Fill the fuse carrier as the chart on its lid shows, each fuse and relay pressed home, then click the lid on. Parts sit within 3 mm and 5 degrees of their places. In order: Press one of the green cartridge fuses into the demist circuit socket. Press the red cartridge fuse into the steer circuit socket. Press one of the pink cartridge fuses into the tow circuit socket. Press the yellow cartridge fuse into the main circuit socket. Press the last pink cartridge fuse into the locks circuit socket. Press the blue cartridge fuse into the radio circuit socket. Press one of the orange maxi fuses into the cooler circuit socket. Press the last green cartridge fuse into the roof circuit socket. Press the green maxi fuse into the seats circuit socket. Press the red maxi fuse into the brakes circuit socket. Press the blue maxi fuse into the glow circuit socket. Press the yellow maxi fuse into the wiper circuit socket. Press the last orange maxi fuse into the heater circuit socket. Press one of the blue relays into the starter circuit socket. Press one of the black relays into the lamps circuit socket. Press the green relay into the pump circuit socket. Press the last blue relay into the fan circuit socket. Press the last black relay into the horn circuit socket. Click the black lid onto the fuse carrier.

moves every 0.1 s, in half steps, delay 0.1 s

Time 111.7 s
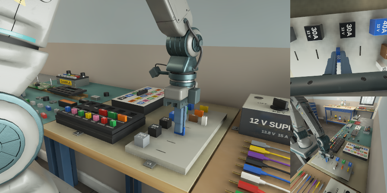C517 R524563375501600500556499583007e479442333

R497468502
R491436505
R470412513
R448412522
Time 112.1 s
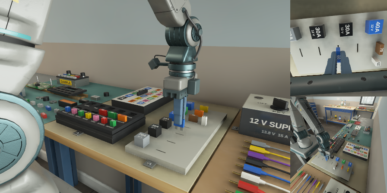C517 R522552376501600500556499583007e473439328

R428420531
R416432535
R407446539
R403456541
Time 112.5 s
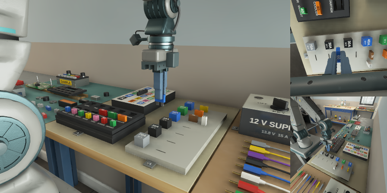C517 R506538383501600500556499583007e461435321

R400466543
R398472544
R395482546
R394490544
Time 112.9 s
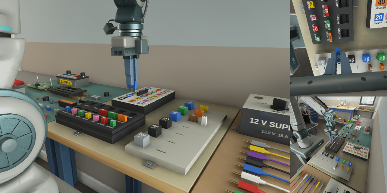C517 R485532392501600500556499583007e456434319

R394504544
R398516544
R406540542
R421562535
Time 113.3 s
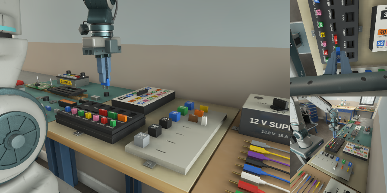C517 R465535401501600500556500583007e455435324

R449578521
R477580509
R496566500e519512540
R502546499
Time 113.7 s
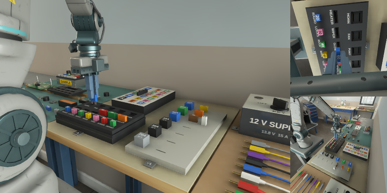C517 R458550404500600500556500583007e458438335

R502522499
R500508500
hold
hold
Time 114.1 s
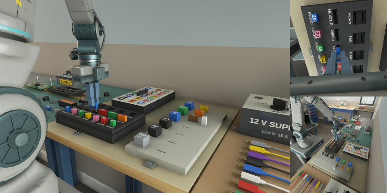C517 R458554404500600500556500583007e459438337

hold
R502506499
R502512499
R502516499
R500514500
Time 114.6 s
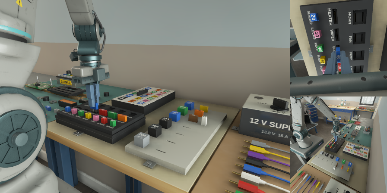C517 R459555404500600500556500583007e459439338

R500510500
R500506500
hold
R500504500
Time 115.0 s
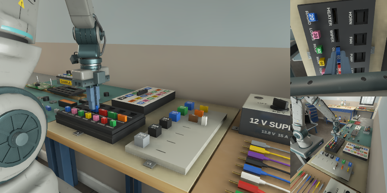C517 R458557404500600500556500583007e460439339

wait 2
R500512500
R500520500
R500524500
R500524500
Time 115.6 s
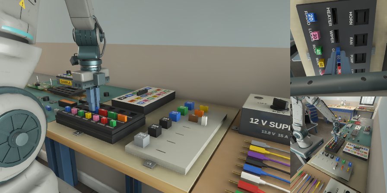C517 R458558404500600500556499583007e460440340

R500524500
R500524500
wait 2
R500514500
R500506500
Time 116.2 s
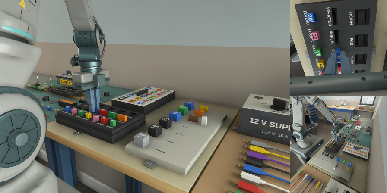C517 R458559404501600501556499583007e460440340

R500500500500500500500
R500498500
hold
hold
R500498500500500500510
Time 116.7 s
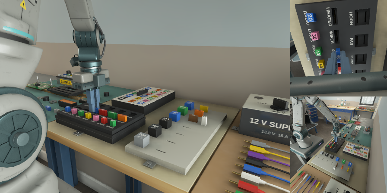C517 R458559404500600500556499583007e460440340

hold
hold
hold
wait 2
R503468501
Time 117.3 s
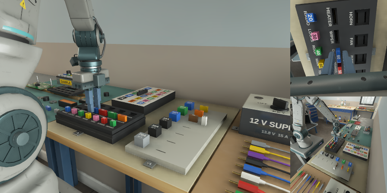C517 R458558404500600500556499583017e460440340

R510440501
R540430504
R572446511
R598464516
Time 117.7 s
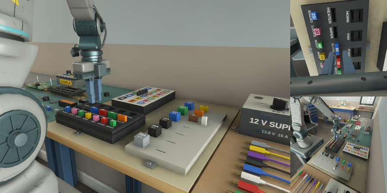C517 R463548404501600501556499583017e459437333

R605478517
R607490516
R608496517
R608502517
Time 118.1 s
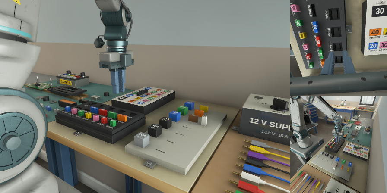C517 R484544407500600500556500583017e466439336

R608504517
R605508517
R605508517
R605510517e558530528
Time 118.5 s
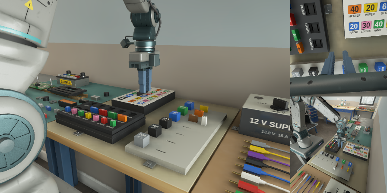C517 R505544411500600500556500583017e475443342

R606512519
R605516517
R605518517499500498500
R605522517
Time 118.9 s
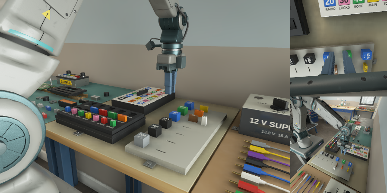C517 R527547414500600500556500583017e487451348

R602524516
R594528514
R582528512
R557528510
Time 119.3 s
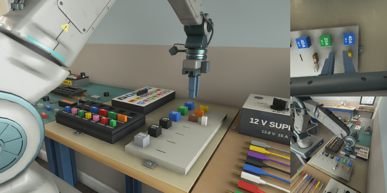C517 R547552417501600499556500583017e498461353

R535524507
R514514504
R507506500
hold
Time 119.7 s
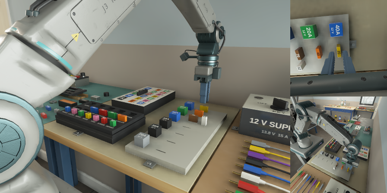C517 R553556418501600500556500583017e501465355

hold
hold
R497518499
R497534499
R497536499
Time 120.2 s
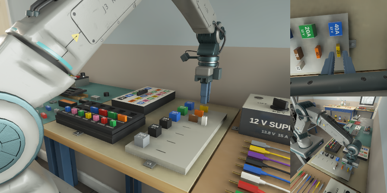C517 R553558418501600500556500583017e502466356

R500522500
hold
hold
hold
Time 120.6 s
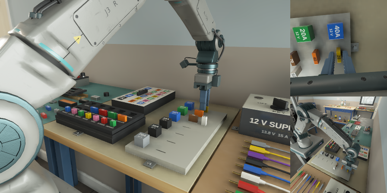C517 R553562418501600500556500583017e503466357

R498500501500500500482
hold
R500502500
hold
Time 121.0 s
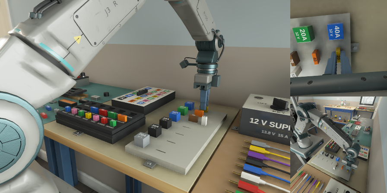C517 R553562418501600500556500583007e502466357

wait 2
R500470500
R493438500
R471412498
R444414496e460450468
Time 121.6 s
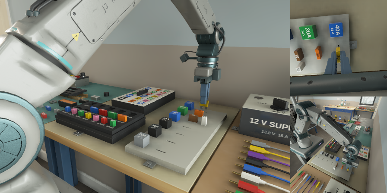C517 R551552418501600500556500583007e499462354

R421426493e451444464
R410440488e443446466
R401452489
R397460491
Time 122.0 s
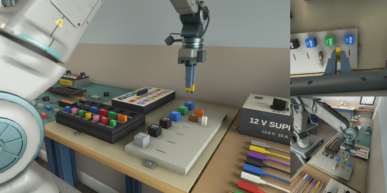C517 R534539416501600500556499583007e488451347

R394466490
R393470491
R392476490
R392480490
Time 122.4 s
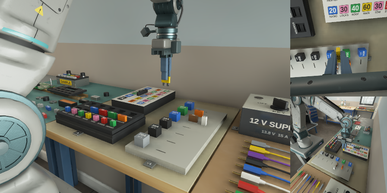C517 R512533415501600500556499583007e476443341

R391484488
R390486491
R389492489
R390496491
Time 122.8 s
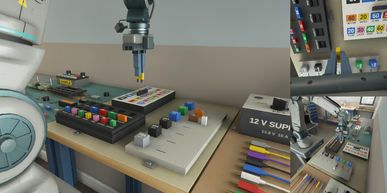C517 R490531413501600500556500583007e466439335

R389502489
R389506489
R392514490
R394524490500500500500
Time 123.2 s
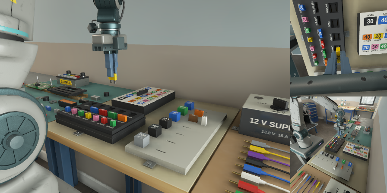C517 R468532411501600500556500583007e459437332

R402540491
R413558491
R443572494
R473578497
